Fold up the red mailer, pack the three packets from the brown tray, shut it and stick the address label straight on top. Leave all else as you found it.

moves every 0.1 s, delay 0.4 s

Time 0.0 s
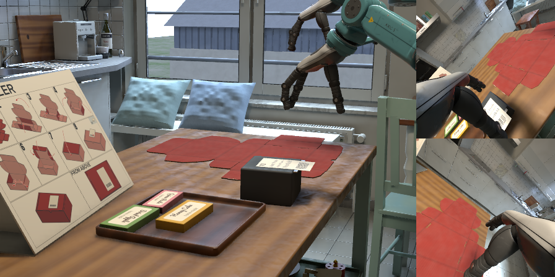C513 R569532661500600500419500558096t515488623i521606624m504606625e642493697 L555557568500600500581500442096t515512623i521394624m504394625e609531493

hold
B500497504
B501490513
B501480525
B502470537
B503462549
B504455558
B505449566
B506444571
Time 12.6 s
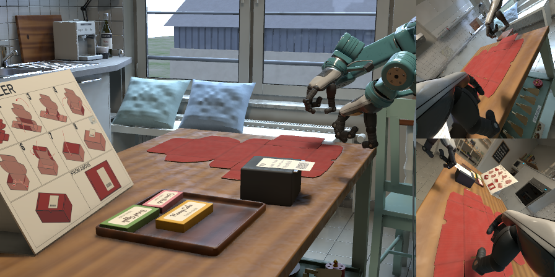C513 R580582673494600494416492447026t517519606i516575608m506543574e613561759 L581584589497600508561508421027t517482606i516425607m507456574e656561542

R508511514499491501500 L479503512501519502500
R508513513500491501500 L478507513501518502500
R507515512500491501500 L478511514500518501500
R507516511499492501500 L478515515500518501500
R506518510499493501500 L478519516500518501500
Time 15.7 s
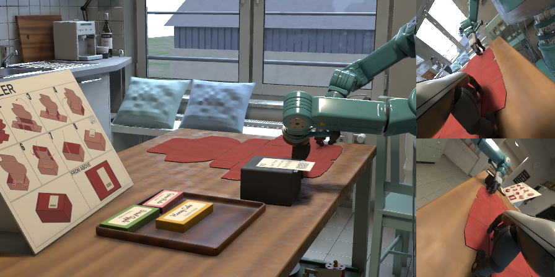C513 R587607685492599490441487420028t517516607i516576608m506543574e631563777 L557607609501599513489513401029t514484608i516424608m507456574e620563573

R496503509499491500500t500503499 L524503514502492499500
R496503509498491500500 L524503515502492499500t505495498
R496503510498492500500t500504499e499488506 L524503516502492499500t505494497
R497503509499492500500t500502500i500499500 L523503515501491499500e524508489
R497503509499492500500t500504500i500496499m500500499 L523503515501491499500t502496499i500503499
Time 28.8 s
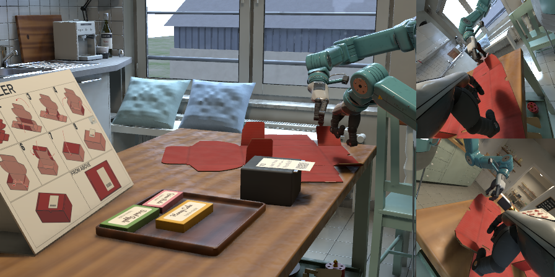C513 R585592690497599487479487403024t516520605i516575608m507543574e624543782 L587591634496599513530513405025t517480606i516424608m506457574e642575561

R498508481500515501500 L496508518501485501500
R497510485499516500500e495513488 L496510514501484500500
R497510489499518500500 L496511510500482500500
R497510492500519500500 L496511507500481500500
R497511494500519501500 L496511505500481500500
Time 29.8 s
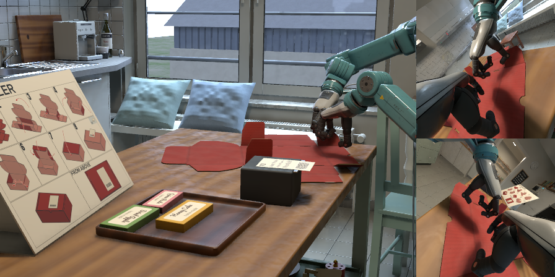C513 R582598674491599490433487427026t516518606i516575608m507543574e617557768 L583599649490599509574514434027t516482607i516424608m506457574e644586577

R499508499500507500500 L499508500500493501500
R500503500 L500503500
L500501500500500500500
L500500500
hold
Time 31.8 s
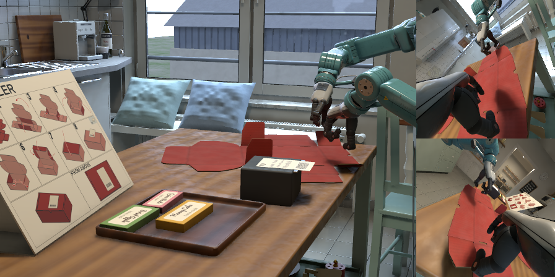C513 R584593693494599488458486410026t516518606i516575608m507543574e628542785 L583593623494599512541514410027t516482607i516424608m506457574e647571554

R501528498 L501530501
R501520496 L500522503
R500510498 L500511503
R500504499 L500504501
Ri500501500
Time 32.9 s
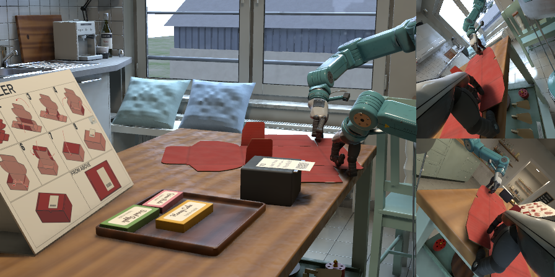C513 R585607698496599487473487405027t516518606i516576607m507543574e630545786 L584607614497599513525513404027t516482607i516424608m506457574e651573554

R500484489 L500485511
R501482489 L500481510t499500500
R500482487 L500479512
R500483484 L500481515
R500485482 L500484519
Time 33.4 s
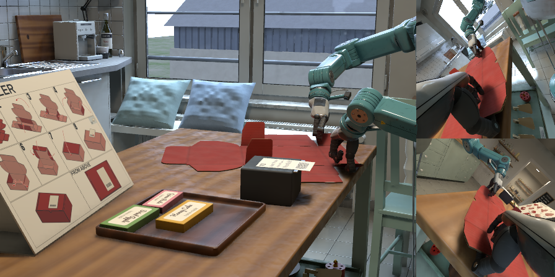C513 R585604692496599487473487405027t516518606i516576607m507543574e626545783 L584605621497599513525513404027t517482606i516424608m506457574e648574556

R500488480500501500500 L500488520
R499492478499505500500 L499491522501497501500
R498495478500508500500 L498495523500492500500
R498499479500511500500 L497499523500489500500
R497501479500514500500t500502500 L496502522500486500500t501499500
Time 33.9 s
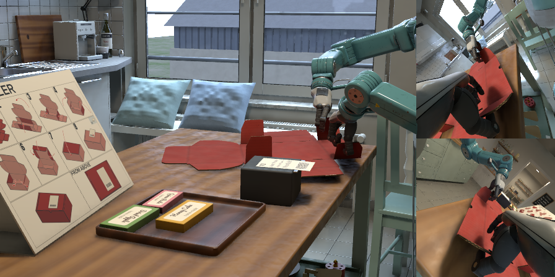C513 R585595684496599487473487405027t516517606i516576607m507543574e620545778 L584595628497599513525513404027t516482606i516424608m506457574e642573559

R498503480499516500500 L497504521501484500500t503495498
R497506485500517500500t501503499 L497506515501483501500
R497507489500517500500 L497507510501482501500t501498499
R496507492500518501500t501502499e498515486 L497507507500482500500
R496509494500518501500e499516487 L496509505500482500500
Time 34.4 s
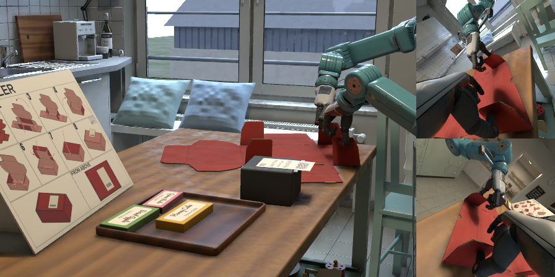C513 R583594673494599488455487411028t515517607i516576607m507543575e615550770 L583594640495599512541513410028t516483607i516424608m506457575e640577566

R497512496500518500500e501518486 L497511505500482500500
R497513497499518500500e503519486 L497513504500481500500
R497512497500518501500e503517485 L497513503500482501500
R498513498500515501500t500499500e503515486 L498513502500485501500t500501500
R499512498500512500500t500499501 L499512501499489500500
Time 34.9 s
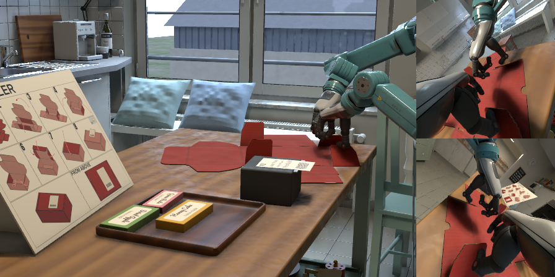C513 R581598669491599491430487430025t516519606i516576607m507543574e614559762 L581598644491599510568514428026t517481606i516424608m506457574e644583572

R500509499t500498501 L500508501499494500500t499501501
R500503500
L500501500
L499502500500500500500
hold
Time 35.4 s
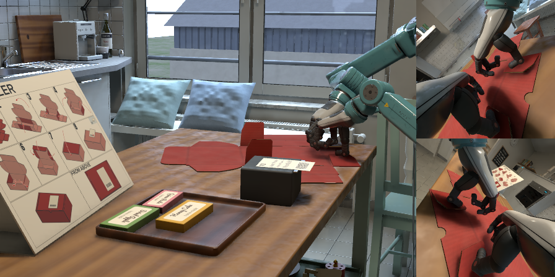C513 R580604668488599493414486451026t516519606i516576607m507543574e616566756 L580604645489599507585513448026t517481606i516424608m506457574e648588578

R500500500 L500501499t500501501
R500494502t500498500 L501495498
R501486504 L501487496
R500473506500498500500 L500473493500503500500
R498463509500495500500 L498463490500506500500t500501500
R495461516501491500500 L495461483500509500500t500500499
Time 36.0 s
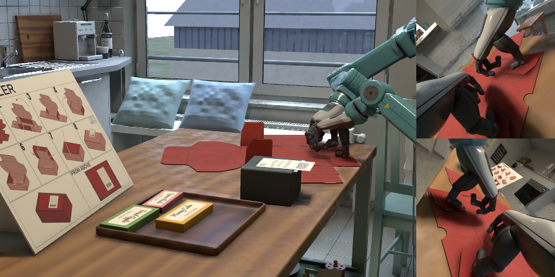C513 R580604668489599493414487451026t516518607i516576607m507543574e615566757 L580604645489599507585513449026t516482607i516424608m506457574e648588578

R492465524500488500500t500501500 L493466476500512500500
R489478533500485500500 L490479467500516500500
R487492540500482500500 L487491460500518499500
R486499544500481500500 L486497456500519500500e504482473
R486500545500481499500 L486499456501519500500
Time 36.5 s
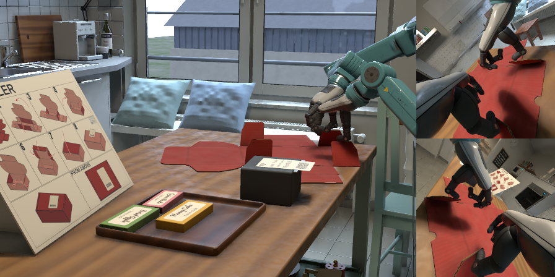C513 R579588674489599492419487443028t516517607i516576607m507543574e614555765 L579588639489599508580514441027t516483607i516424608m506457574e640581571

R485500545500481499500 L485501455501519500500
R484502545500481500500 L484502455500519500500
R481508544499482500500 L482508456499518500500
R478515542499483500500 L479515459499516500500
R477522538500485500500 L476522462500514500500
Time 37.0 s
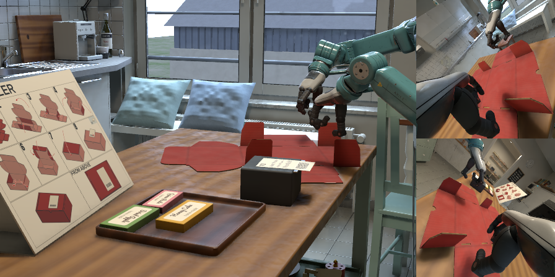C513 R573584695492599490441487420027t516518607i516576607m507543574e627543784 L572584618492599512556514418027t516482606i516424608m506457574e641571558

R478527531501487500500 L477527467500512500500
R485532520501491500500e492512490 L485533479499508500500
R493535509e495511492 L493535490499504500500
R499523503 L498524497
R500508501500500501500
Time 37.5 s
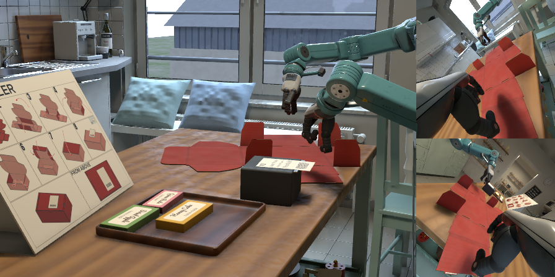C513 R563591717496599487467486407027t516518607i516576607m507543574e629544785 L561591597496599514530515406027t516482606i516424608m506457574e633565558

hold
R500500499
hold
hold
R500506499 L500505500
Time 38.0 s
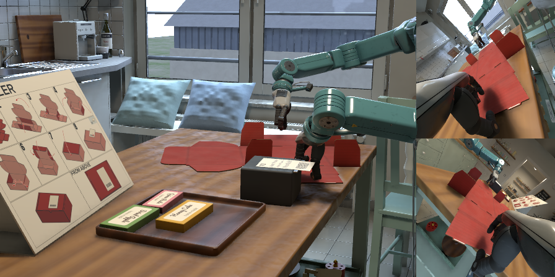C513 R560602721496599487473486405027t516518607i516576607m507543574e628547783 L558602593497599514524514404027t516482606i516424608m506457574e631566561

R499513498 L500510499
R498516497 L500512499
R498515496500499500500 L500510500
R499509493 L500506504
R500504492 L501502509500499500500
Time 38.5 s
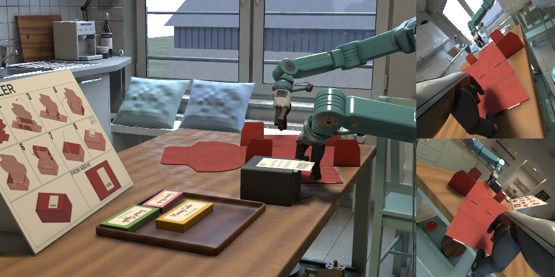C513 R560604721496599487473486405027t516518607i516576607m507543574e627548783 L558604593497599514524514404027t516482606i516424608m506457574e632566561

R498503496501498499500 L506501511500498500500
R496503502501496499500 L511501511500496500500
R495503504500495500500i499503503 L514501512500495500500t502498500
R494502505500495500500i499504503 L515501512501495500500
R494503505501495500500 L515501512501495500500t503497499
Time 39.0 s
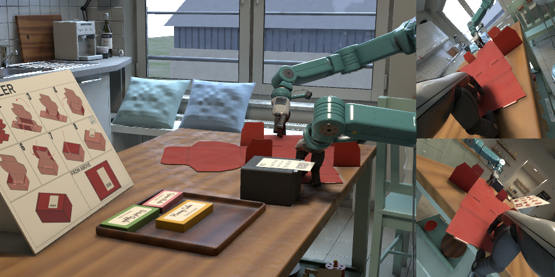C513 R559608718496599486474486405026t516517607i517574606m507543574e625550780 L558607594497599513525513404028t515484607i516424608m506457574e633568562

R494502504501495500500i499505503 L514501512501496500500t503496499
R497497502t500502499 L509496510t503496498
R499491499i499505503 L503490507501499499500
R500486496i499503502 L500484506t502495498
R501483492i500499499 L500481508
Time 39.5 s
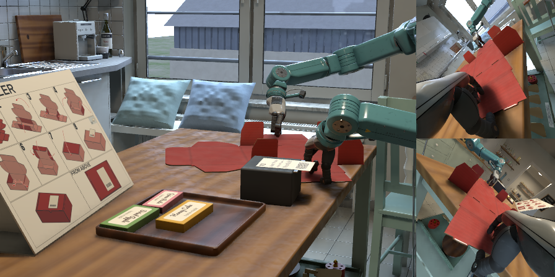C513 R556608722497599486482486403027t516517607i517574606m507543574e623551777 L565607598495599512533513406029t515484607i516424608m506457574e642572558

R502481489i501497498 L499481512
R502480486t501503499 L498481515t502496498
R502481483e495491500 L498483518
R502483481 L498486521t501496498
R503486479t502504499 L498489523
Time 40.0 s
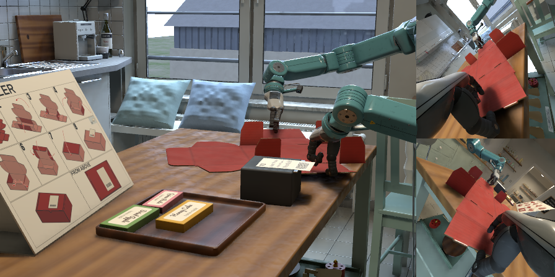C513 R555602722497599487483487402029t515517607i516578609m507543574e622548778 L567600600495599512534513407028t516483607i516424608m506457574e641570557

R503489477 L497493524
R503493477 L497497525501500500500
R503494476 L497500524
R502495477t501501500 L498503517t499502501
R502498481
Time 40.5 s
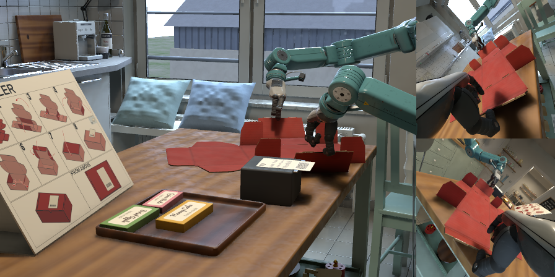C513 R556592714497599487484487402026t515518606i516576608m507543574e620545778 L566591608495599512534513407024t517479605i516424608m506457574e637569559

R500502499t501500500 L501504492t499502501
R498505519 L503505479t499502501
R496507531 L503506472
R496507534e509497510 L503506470t499501501
R496507536t499500500 L504507468
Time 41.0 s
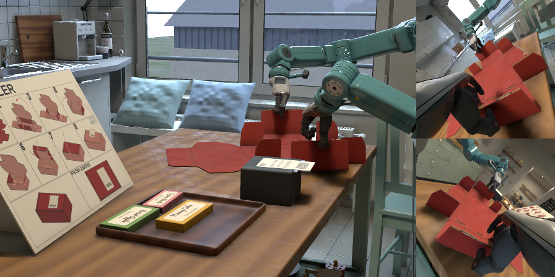C513 R557590704498599487484487402026t517519606i516576608m507543574e617545775 L565590616496599512534513407025t517480606i516424608m506457574e635570562

R496507535t499499500 L504507469
R498505522 L502504480t501500500
R499502508
L500500499
hold
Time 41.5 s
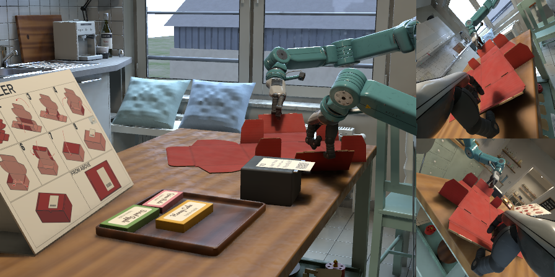C513 R556594720497599486484486402026t517519606i516576608m507543574e622545780 L567594601495599513534514407027t515482607i516424608m506457574e641568555

R500500500 L500497502
L502484511498500499500
L503471522497500499500
L501476536497499499500
L498490546497499499500
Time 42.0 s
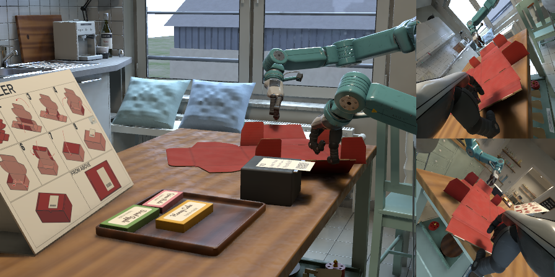C513 R555594724498599487484486402026t517518606i516576608m507543574e623545780 L567594597495599513534514407027t516482607i516424608m506457574e642568555

L496498550498499499500
L495500551498498499500
L496501551
L496501551499499499500
L496502550499499499500
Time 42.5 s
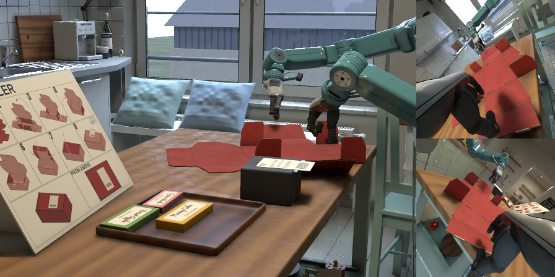C513 R555594724498599487484486402026t517518606i516576608m507543574e623545780 L568586614497600507536508407027t516482607i516424608m506457574e633567561

L495504549498499500500
L495514542498502500500
L495523534498507500500
L496533522498511499500
L496536512498512499500
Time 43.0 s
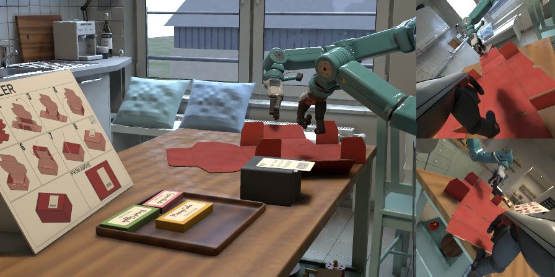C513 R555594724498599487484486402026t517518606i516576608m507543574e623545780 L566586640499600504538504408027t516482607i516424608m506457574e623569577

L497525504498508500500
L499509501
hold
hold
R500511500 L500511499
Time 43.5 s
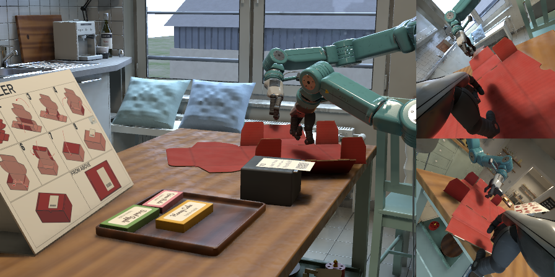C513 R555594724498599487484486402026t517518606i516576608m507543574e623545780 L564601654501600500524500403027t516482607i516424608m506457574e620571587

R500522499 L499522499
R501528499 L500524499
R501525497500501500500 L500518500
R501515490 L501514499
R500504482
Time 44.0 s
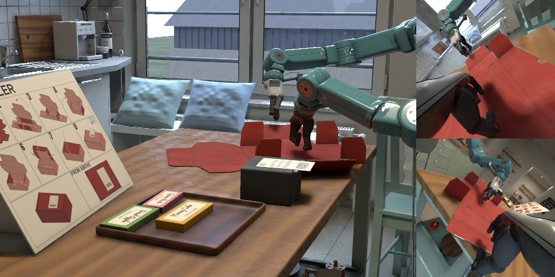C513 R555597724498599487483486402026t517518606i516576608m507543574e623547780 L564604653500600499523499403027t516482607i516424608m506457574e621572587

R500497478 L500514499
R501495477e494497496
R501496479e494496496 Li499500502
R501497480
R501502480 Lt499501500
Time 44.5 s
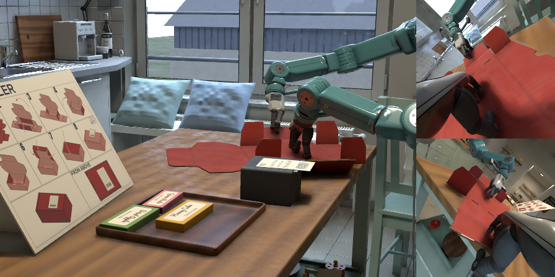C513 R556605719498599487483486402026t517518606i516576608m507543574e622550777 L563607653499600500523500403026t516482606i517424607m506457574e621573587

R500506484 Li499499502
R501502486t500500501
R501494487
R500481489 Lt500500501i499498503
R500473487
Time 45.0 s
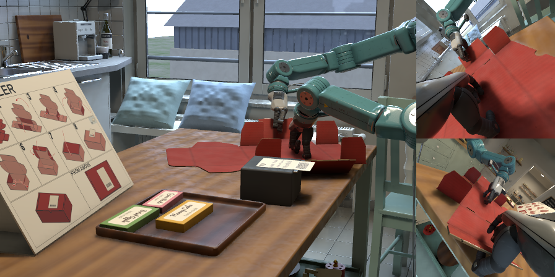C513 R557602710497599487482487403027t516518606i516576608m507543574e619549775 L563607654499600500523500403027t516482606i516425607m506457574e621572587

R501470483
R501469481t501501499
R501471479
R501474477
R501477474e488488490 Li499497503
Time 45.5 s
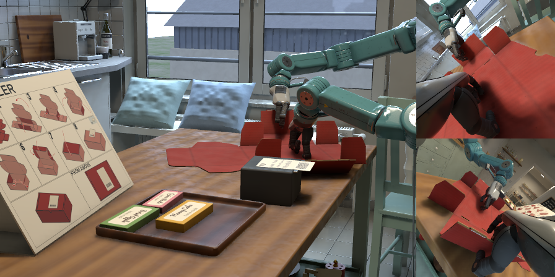C513 R558594703497599487483486402027t516517607i516576608m507543574e617546774 L563607654499600500523500403026t516482606i516425607m506457574e622572587

R501480471t500501499
R501484469m499500500
R501489467
R502495466
R501500471m500500499
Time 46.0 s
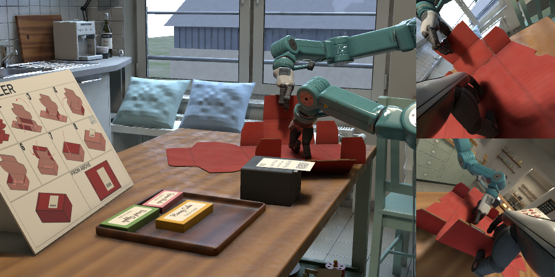C513 R559580691497599487483487402027t516517607i516576608m507544575e611541770 L563607654499600500523500403026t516482606i516425607m506457574e622572587

R499497496
R496490524 Lt499500501
R494485541 Li499496504
R493484545e514489525
R493483546
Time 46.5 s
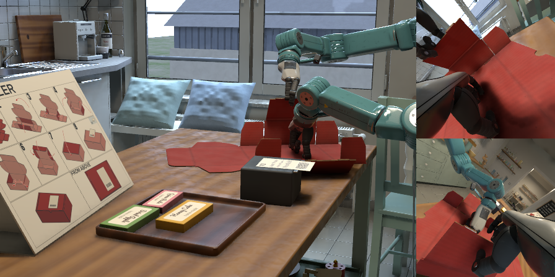C513 R560576675498599487483487402027t516518606i516576608m506544574e606540762 L563607654499600500523501403026t516482606i516425607m506457574e622573587

R497484544 Lt499501501
R516490526502498499500
R537498506504497499500
R548503495505497500500 Li498495503
R548507492505497502500e516495516
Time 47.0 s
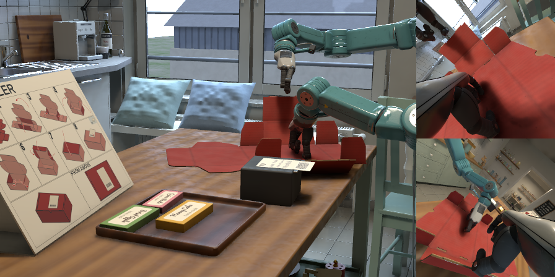C513 R558567697497599486483486402026t516519606i516576608m506544574e614535775 L563607654499600501523501403026t516482606i516425607m506457574e622573587

R544514489505497506500e513495512 Li498494503
R541522485506497509500e510502509
R537529483506498513500
R531530483506498514500
R518519489503498509500 Li498494503
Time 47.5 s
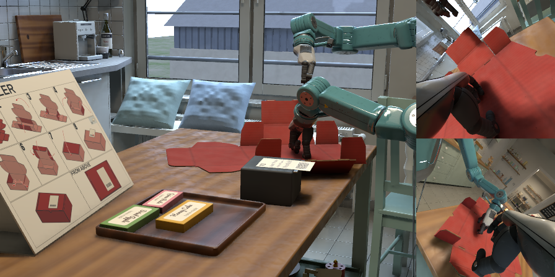C513 R579567699495600494488493401026t516519606i516576608m506544574e623533784 L563607654499600501523501403026t516482607i516425607m506457574e622573587

R505507495 Li498493503
R499502500500500500500
hold
hold
hold
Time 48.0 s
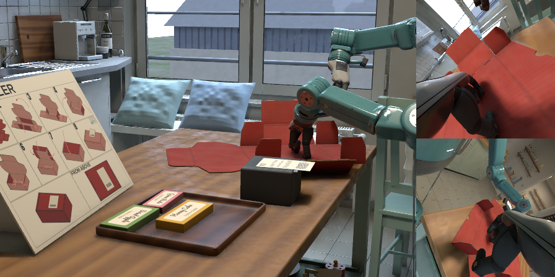C513 R594579691476597502492500400026t516519606i516576608m506544574e624537784 L563607654499600501523501403026t516482606i516425607m506457574e622573587

hold
R497501500 Li498493504
R496501500
R496501500 Li498492504
hold
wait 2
